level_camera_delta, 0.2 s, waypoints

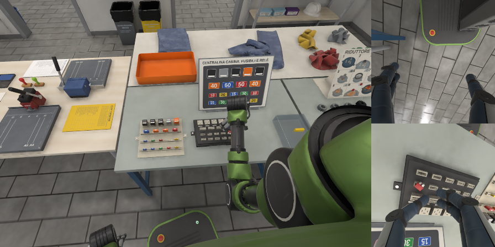R 221 769 487, -23 97 1, -87 -20 -45, 13, tips 0 -16 146, 12 14 146, -12 14 147. L -272 935 -69, -4 100 3, 24 4 -97, 126, tips 0 75 145, 12 -74 147, -12 -74 147. Base. Head -21 56. Camera 1655, 0 83 56, 100 0 0

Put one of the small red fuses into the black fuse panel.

R492499503510553503501t500500500i500500500m500500500 L500500500500500500500 E500500
